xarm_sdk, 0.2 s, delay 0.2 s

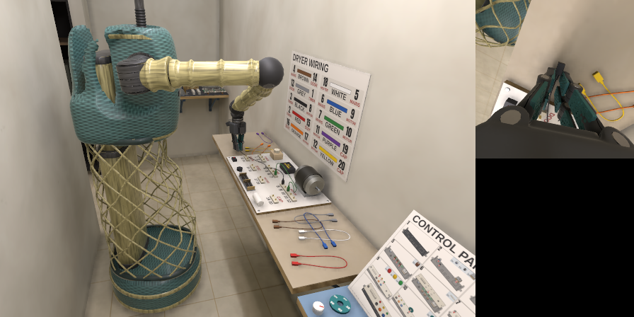R 494 130 888, 5 -7 -100, 86 50 1, 11. Base. Camera 442 -1426 1589, 3 89 -45, 100 -2 3
arm.set_servo_cartesian([494.5, 129.5, 887.8, 179.7, 4.6, 120.1])
arm.set_gripper_position(86)
base.move(0.0, 0.0, 0.0)

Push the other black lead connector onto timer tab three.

arm.set_servo_cartesian([519.7, 79.7, 984.2, 179.9, 9.2, 112.8])
arm.set_gripper_position(69)
